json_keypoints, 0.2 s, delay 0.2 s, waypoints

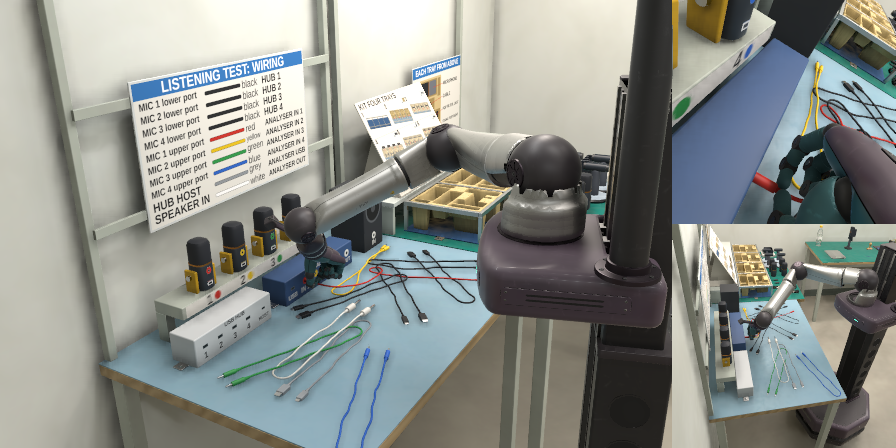R 548 -262 30, 16 -5 -99, -30 -95 0, 0, tips 19 38 106, 22 53 109, 6 44 68, -10 41 60, -21 40 55. Base. Camera 87 1109 729, 27 -90 -35, -96 -27 -4
{"arm": {"points": [528.8, -256.0, 147.8, 551.4, -252.3, 29.6, 545.4, -271.4, 29.5], "thumb": [18.7, 37.8, 106.2], "index": [21.7, 53.3, 108.9], "middle": [6.4, 43.5, 68.2], "ring": [-10.2, 41.5, 60.5], "little": [-21.3, 40.3, 54.9]}, "base": [0.0, 0.0, 0.000]}

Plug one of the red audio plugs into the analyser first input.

{"arm": {"points": [531.0, -255.7, 149.3, 554.6, -249.2, 31.1, 546.9, -274.2, 31.1], "thumb": [16.9, 32.0, 107.1], "index": [17.3, 63.4, 107.5], "middle": [6.5, 43.5, 73.2], "ring": [-9.9, 41.1, 64.2], "little": [-21.4, 38.6, 59.5]}, "base": [-0.5, -0.5, 0.000]}
